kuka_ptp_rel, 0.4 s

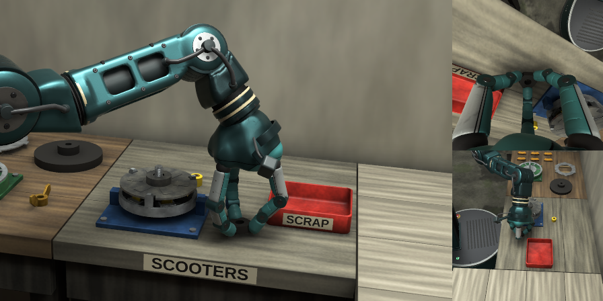R joints 63 40 64 -28 -75 -135, 289 -520 17, 0 0 -100, 31 95 0, 23, tips 0 -20 151, 17 10 151, -17 10 151. Torso joints 643. Base. Camera -639 -407 489, 93 -9 -37, -8 -100 5

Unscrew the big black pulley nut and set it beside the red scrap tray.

PTP_REL {A1 0.01, A2 0.01, A3 -0.48, A4 -0.05, A5 0.43, A6 0.23}
GRIP(9.8)
SET_thumb({thumb_x 0.0, thumb_y -16.3, thumb_z 7.2})
SET_index({index_x 19.0, index_y 15.0, index_z 12.0})
SET_middle({middle_x -18.1, middle_y 13.0, middle_z 11.0})
